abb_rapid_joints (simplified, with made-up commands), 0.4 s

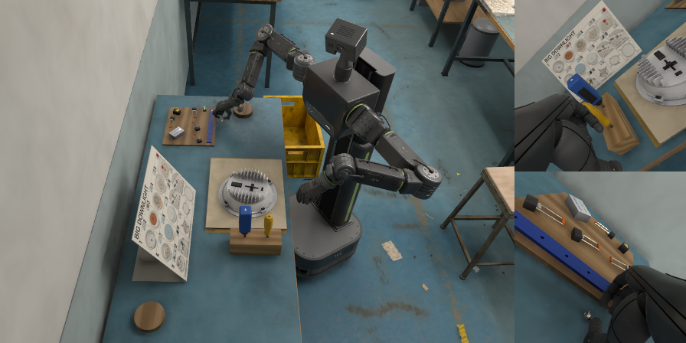R joints 88 95 -126 130 16 -62 102, 364 -427 0, 6 -4 -100, 79 -60 7, 8, tips 15 25 90, 15 54 91, 6 36 62, -8 34 56, -18 33 50. L joints 131 93 -117 127 90 -66 11, 420 327 221, 0 0 -100, -91 42 0, 25, tips 13 -13 105, 13 -65 105, 5 -36 63, -8 -34 55, -18 -33 50. Torso joints 687. Base. Camera 1116 1035 1410, -38 -56 -74, -86 51 5
T_ROB_R: MoveAbsJ [87.8,95.5,-125.9,130.4,16.4,-62.1,102.1], v10, fine, tool0;
T_ROB_R: g_MoveTo 7.6;
T_ROB_R: Set_thumb [14.6,24.9,90.3];
T_ROB_R: Set_index [14.8,54.0,91.4];
T_ROB_R: Set_middle [5.6,36.1,62.1];
T_ROB_R: Set_ring [-7.9,33.6,55.8];
T_ROB_R: Set_little [-18.2,32.7,49.8];
T_ROB_L: MoveAbsJ [130.9,92.7,-116.7,126.6,90.3,-66.1,11.1], v10, fine, tool0;
T_ROB_L: g_MoveTo 25.1;
T_ROB_L: Set_thumb [12.8,-13.1,104.6];
T_ROB_L: Set_index [12.8,-65.4,105.4];
T_ROB_L: Set_middle [5.4,-36.2,62.7];
T_ROB_L: Set_ring [-8.4,-34.2,55.4];
T_ROB_L: Set_little [-17.6,-33.0,49.9];
Set_torso [687.2];
Set_base [0.0,0.0,0.0];

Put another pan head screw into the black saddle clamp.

T_ROB_R: MoveAbsJ [86.9,94.8,-126.7,129.3,14.8,-60.3,102.7], v20, fine, tool0;
T_ROB_R: Set_thumb [14.7,24.9,90.3];
T_ROB_R: Set_index [15.4,53.8,91.4];
T_ROB_R: Set_middle [5.6,36.1,62.2];
T_ROB_R: Set_ring [-7.9,33.6,55.9];
T_ROB_R: Set_little [-18.1,32.7,49.9];
T_ROB_L: g_MoveTo 25.5;
T_ROB_L: Set_thumb [13.0,-13.1,104.7];
T_ROB_L: Set_middle [4.6,-36.2,62.3];
T_ROB_L: Set_ring [-8.5,-33.6,55.0];
T_ROB_L: Set_little [-17.3,-32.9,49.9];
Set_base [0.0,-0.1,0.0];
